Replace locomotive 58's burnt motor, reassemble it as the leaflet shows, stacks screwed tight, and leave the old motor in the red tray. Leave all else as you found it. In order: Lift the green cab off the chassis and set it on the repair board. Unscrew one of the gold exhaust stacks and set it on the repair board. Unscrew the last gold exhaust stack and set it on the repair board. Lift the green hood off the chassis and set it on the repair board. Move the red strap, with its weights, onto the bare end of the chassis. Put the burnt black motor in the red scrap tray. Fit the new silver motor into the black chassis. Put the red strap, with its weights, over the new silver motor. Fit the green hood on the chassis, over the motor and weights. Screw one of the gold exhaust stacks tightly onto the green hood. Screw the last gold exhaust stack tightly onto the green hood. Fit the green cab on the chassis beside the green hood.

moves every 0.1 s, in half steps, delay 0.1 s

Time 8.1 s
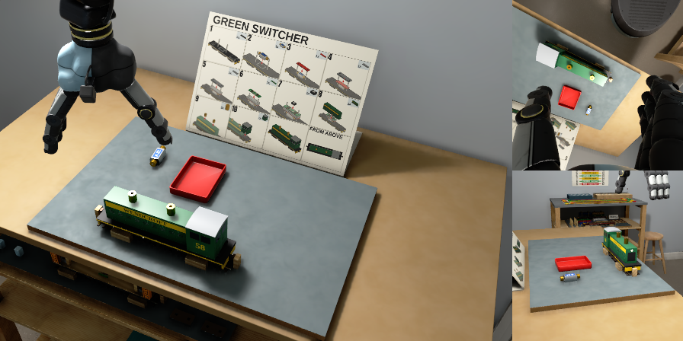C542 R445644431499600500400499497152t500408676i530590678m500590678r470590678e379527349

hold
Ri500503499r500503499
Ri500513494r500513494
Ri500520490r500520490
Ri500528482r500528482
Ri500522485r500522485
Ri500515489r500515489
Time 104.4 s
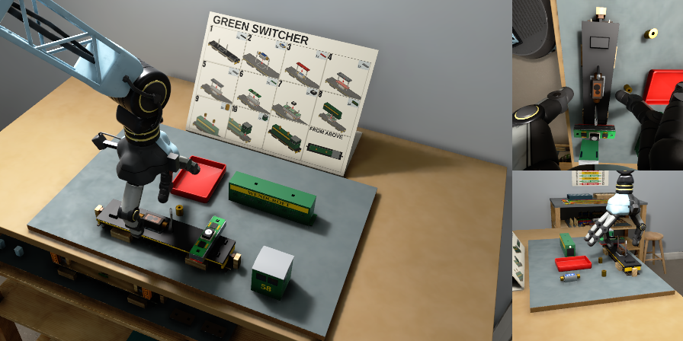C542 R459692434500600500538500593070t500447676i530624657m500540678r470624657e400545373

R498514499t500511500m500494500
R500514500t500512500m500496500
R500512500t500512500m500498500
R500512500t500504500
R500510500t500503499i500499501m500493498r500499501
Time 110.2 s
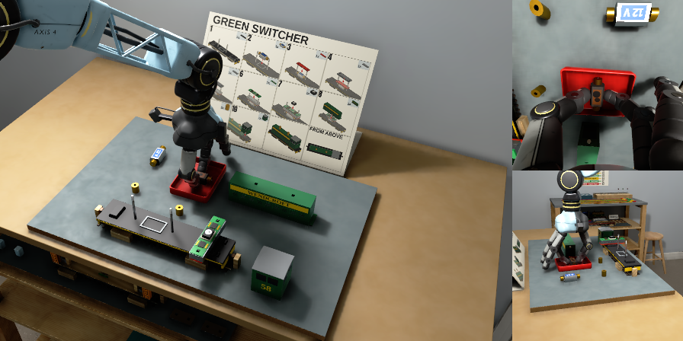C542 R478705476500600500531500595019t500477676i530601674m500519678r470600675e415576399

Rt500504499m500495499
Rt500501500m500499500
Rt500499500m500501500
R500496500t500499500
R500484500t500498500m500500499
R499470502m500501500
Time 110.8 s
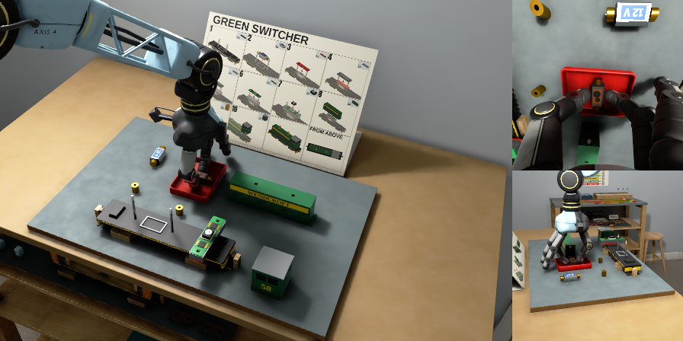C542 R478705476500600500531500595022t500475676i530601674m500521678r470600675e415576399

R493450505t500495500i500502499m500505500r500502499e492478486
R483442509500494500500t500492500i500512492m500509500r500513492
R471448518500466500500t500489500i500517488m500512500r500518488
R458468529500432500500i500517488m500510500r500517488
R454484534498406499500i500513490r500511491
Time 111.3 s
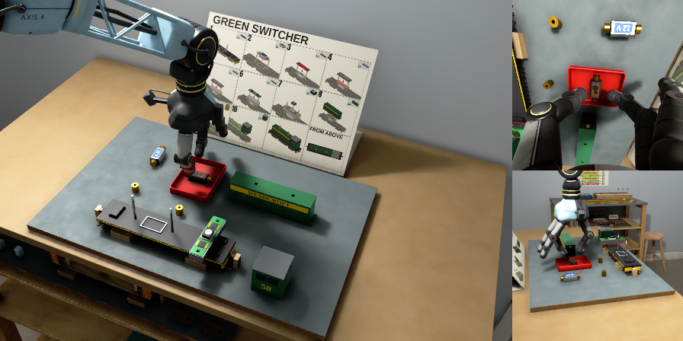C542 R474693478500600500522500597036t500469676i530610668m500528678r470610669e413571396

R452492533498394499500i500508493r500509493
R452496533500390500500i500505496r500506495
R451500535500390500500
R454502534500392500500i500502499
R452502533500394500500r500501499
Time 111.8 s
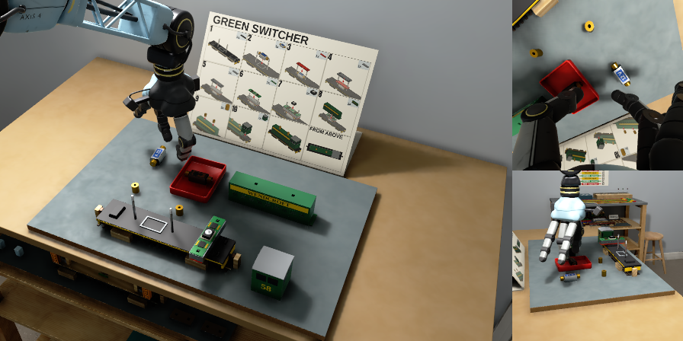C542 R463691487500600500437500578048t500463676i530625657m500534678r470624658e415571395

R456506530500414500500
R460514526500446500500i500501499
R470512520500476500500i500502498
R485506510
R499500502
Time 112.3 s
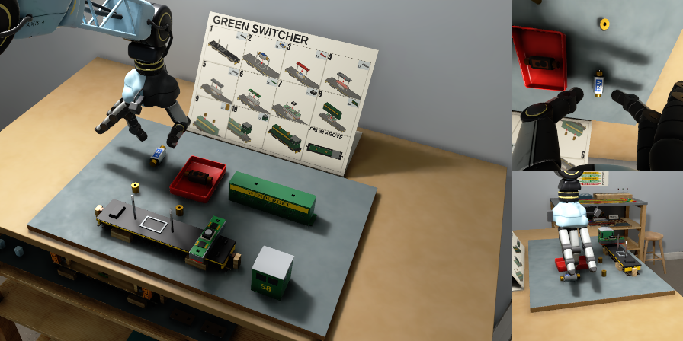C542 R452694494500600500403500526048t500463676i530623659m500534678r470624657e416574396

hold
hold
R500508500t500503500i500502498m500498500
R501516498t500506500m500495500
R501528498
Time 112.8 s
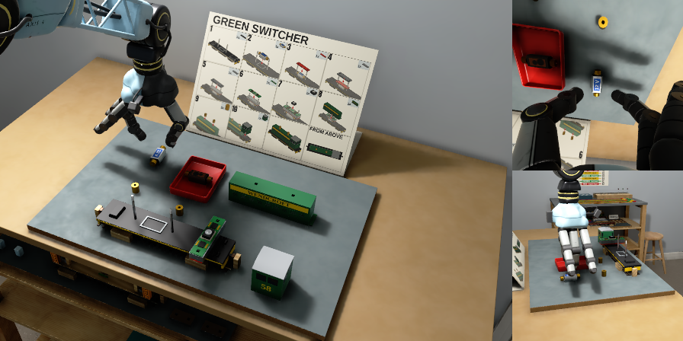C542 R452694494500600500403500526048t500463676i530623659m500534678r470624657e416574397

R500532500t500506500m500495500
R500536500t500506500m500495500
R500536500t500506500m500495500
R500530500t500506500m500495500
R498522499t500506500m500495500
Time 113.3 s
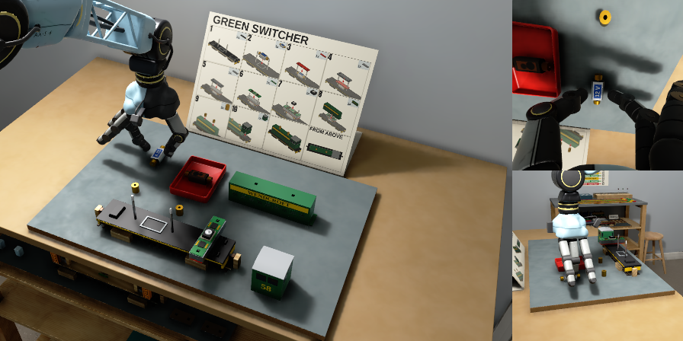C542 R452702494500600500403500526032t500472676i530622660m500527678r470624657e418578399

R498512499t500506500m500495500
Rt500506500m500495500
Rt500501500m500495500
Rt500502499m500497499
Rt500505498i500501499m500493497r500496503
Rt500508497i500496503m500489496r500493506
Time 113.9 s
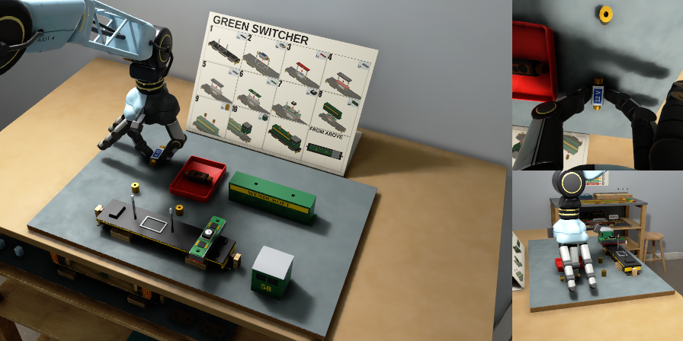C542 R452705494500600500403500526021t500477676i530622660m500521678r470624657e418579399

Rt500509497i500493506m500489496r500493506
R500498500i500492506m500489496r500492506
R500484496i500494504r500492506
R500466491500502500500i500495503r500492506
R502452476500514500500i500494504r500492505
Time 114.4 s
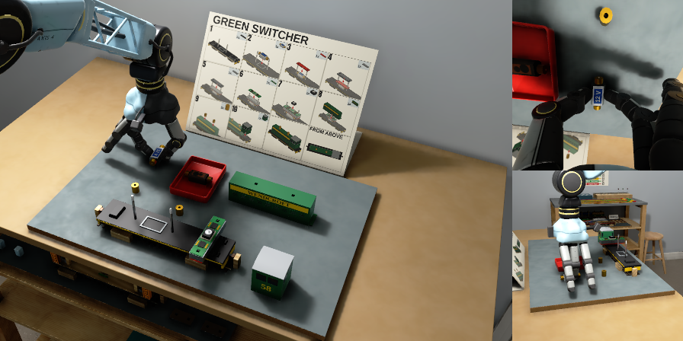C542 R452704493500600500403500526019t500479676i530611668m500521678r470613666e418579399

R504452463500532500500i500492505r500492505
R507460458500562500500r500492505e482454471
R505468462500588500500r500492505
R504474463499602502500i500497501r500493504
R503474465499604502500
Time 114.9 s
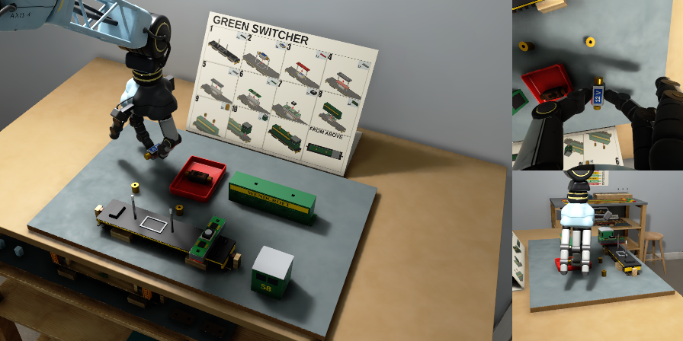C542 R454694485501600500427500568019t500479676i530603673m500521678r470602673e414568393

R503476463499604502500i500497501
R505478462499604502500i500496502r500498501
R504478461499604502500i500495502
R505476462500602500500
R503478463498602499500
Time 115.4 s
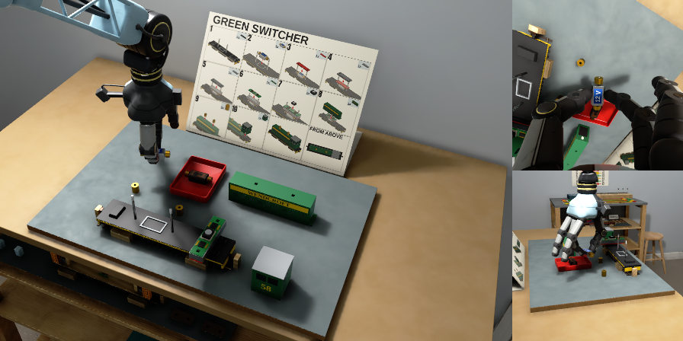C542 R454688475500600500510500599019t500479676i530597675m500521678r470598675e403559392

R503478463497604501500i500498501r500499500
R505478462499604502500
R506478460500604500500
R504478461498604499500r500498501
R502478464498604499500
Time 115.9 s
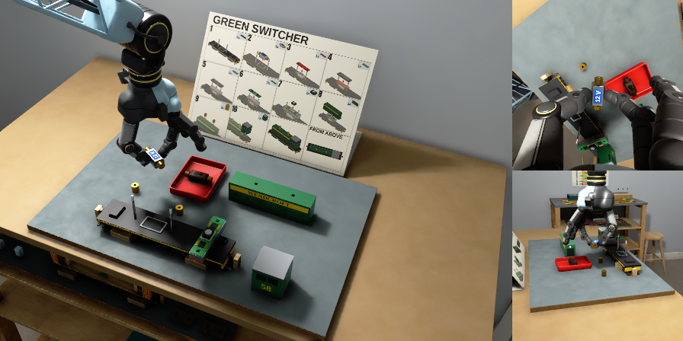C542 R456682466500600500585500552019t500479676i530594676m500521678r470597676e393553391

R504478463500604500500
R505478462500604500500e469482494
R505476462500604500500
R504478461498604499500
R504480461498604499500
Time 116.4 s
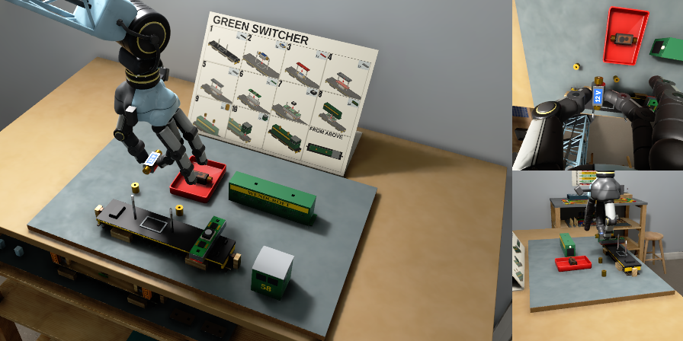C542 R457677456500600500593500463019t500479676i530594677m500521678r470595677e384548391

R504478463498604499500
R505480462500604500500
R505482462500604500500
R505484459498604499500
R505488459498602499500
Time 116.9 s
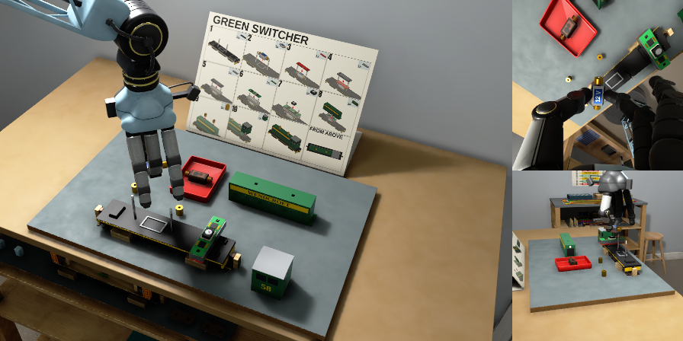C542 R458672447499600500527500404019t500479676i530594677m500521678r470595677e375545392

R504494456498602499500
R505514455500578500500
R504536456500542500500
R503570465498514499500
R503596483e530530528
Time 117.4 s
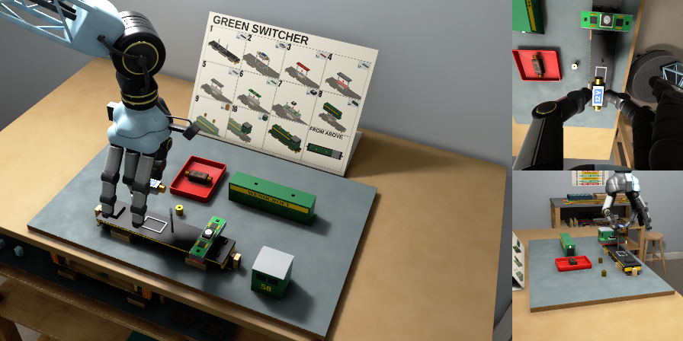C542 R459676436500600500464500407019t500479676i530594677m500521678r470595677e370546394

R500594496e533534532
R498572499
R498540499
R498524499
R500512500
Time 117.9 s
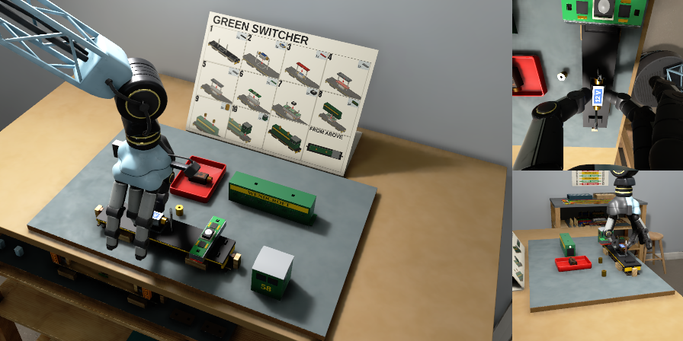C542 R459694435500600499463499407019t500479676i530594677m500521678r470595677e376552400

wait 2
R500500500
hold
R500500500502502501500
R500500500
R501502498500502500500
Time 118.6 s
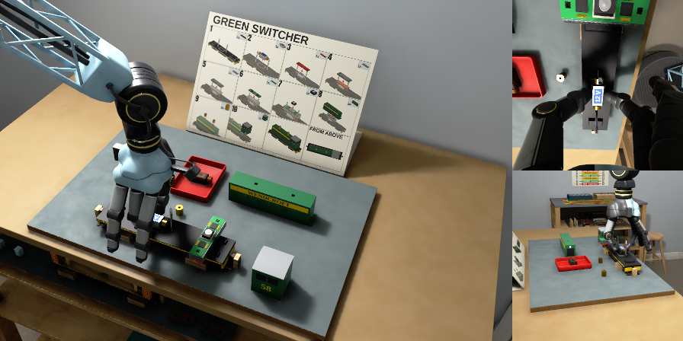C542 R459695435500600500463500407019t500479676i530594677m500521678r470595677e377553401

R500506500
R500508500
R497506501
R496502500
R494500503
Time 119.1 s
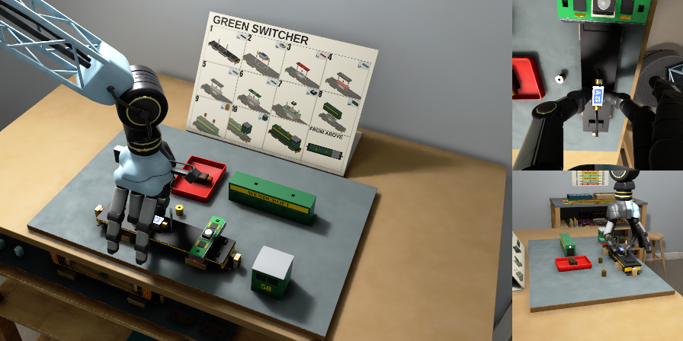C542 R459697435500600500462500407019t500479676i530594677m500521678r470595677e377554401

hold
R495502502
R497504501
hold
R500502500
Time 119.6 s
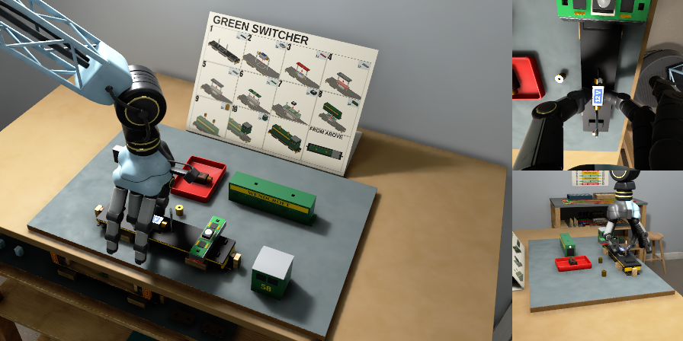C542 R459697435500600500462500407019t500479676i530594677m500521678r470595677e377554401

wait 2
Rt500505498m500492497
Rt500501500m500498500
R497500501t500499500m500501500
R497498501
R498486499t500499500m500501500
R501470498t500499500
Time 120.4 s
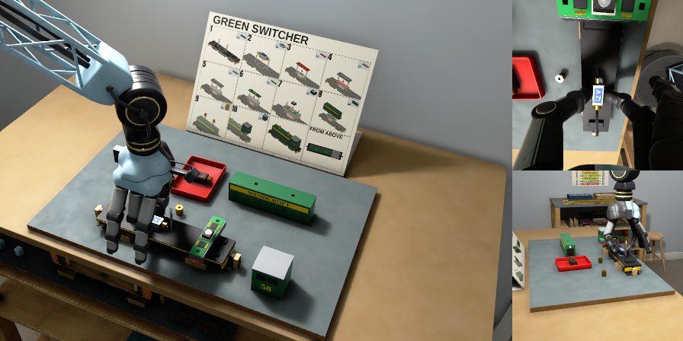C542 R459697435500600500462500407022t500478676i530594677m500522678r470595677e377554401

R505446498t500496500i500502499m500503500r500502499
R510434499500498500500t500492500i500516492m500507500r500516491
R517436494500488500500t500489500i500517491m500510500r500522487
R524452490500472500500t500487500i500517490m500512500r500522486
R525470491500442500500t500487500i500514490m500513500r500516489
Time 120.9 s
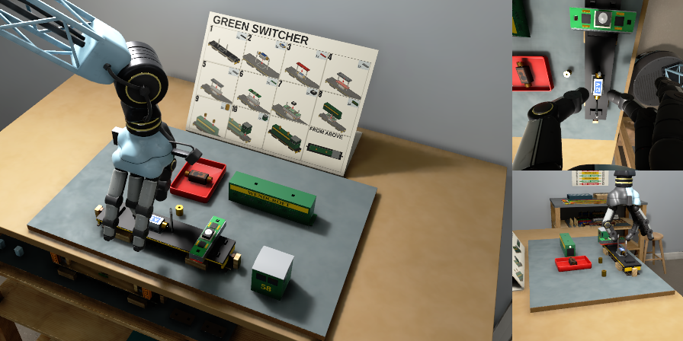C542 R460684434500600500465500406033t500471676i530606671m500528678r470607670e374549396

R523482492499416502500t500487500i500513490m500513500r500510492
R522486489499404502500t500487500i500510491m500512500
R524486490500402500500t500487500i500506494m500512500r500503497
R522490489500402500500t500487500m500512500
R524492490500404500500t500487500i500502498m500512500
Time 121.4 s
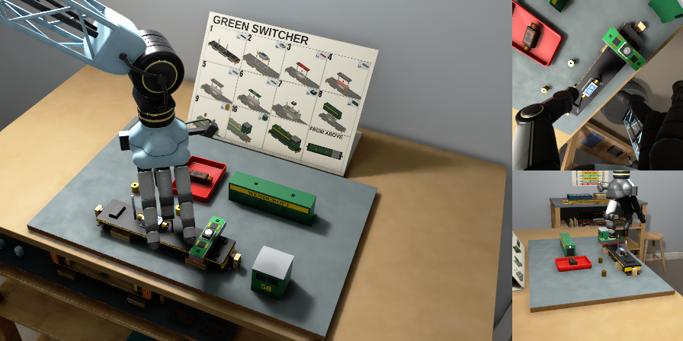C542 R467679432500600500533500405069t500454676i530622659m500546678r470622659e382545388

R524494490500406500500t500487500i500501500m500512500r500504496
R524494490500406500500t500487500m500512500
R522494489499406502500t500487500m500512500
R524496490499406502500t500487500m500512500
R524496490502406501500t500487499m500512499
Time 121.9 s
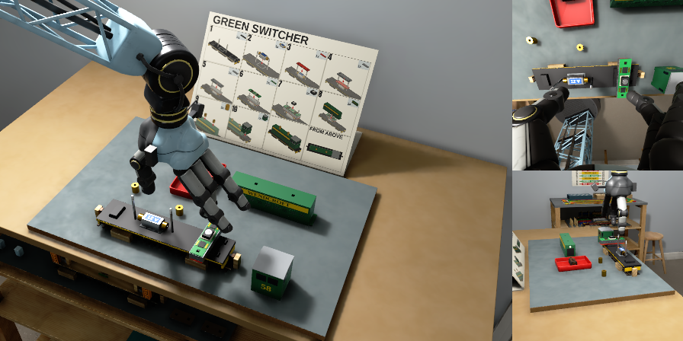C542 R472677429500600499592500462105t500436677i530625657m500564679r470622659e390544380

R524496490502406501500m500507499
R525496489500406500500
R525500489500406500500m500501500
R524502490500408500500t500499500
R525502489500408500500
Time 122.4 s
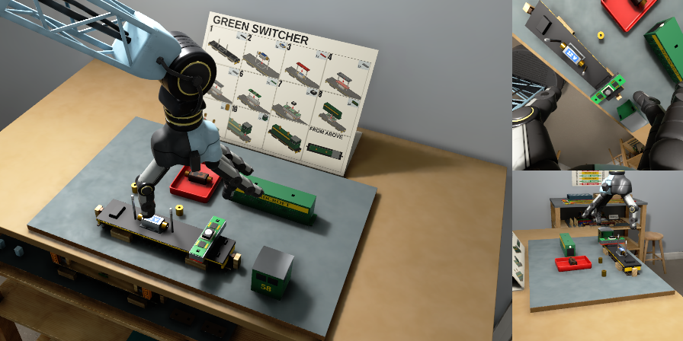C542 R479677427500600500590500543127t500424676i530624657m500574678r470622659e399544373

R526504490500412500500
R527510488500422500500
R526520490500444500500
R521534491500472500500
R516536493
